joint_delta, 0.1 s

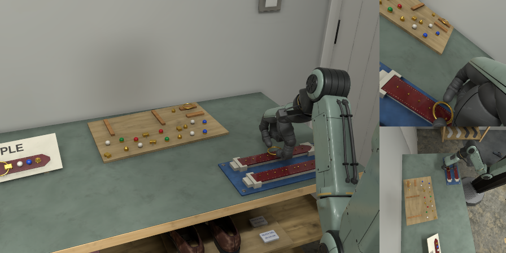R joints 42 7 128 14 -100 -14, 471 -255 878, 0 2 -100, 94 -34 0, 18, tips 22 30 129, 23 81 131, 8 53 83, -13 49 74. Torso joints 577. Base. Camera -10 431 1393, 68 -56 -48, -64 -77 -1

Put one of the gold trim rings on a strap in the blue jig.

R515502492529500507498t500502499i500498499m500500500r500500500 B500500500
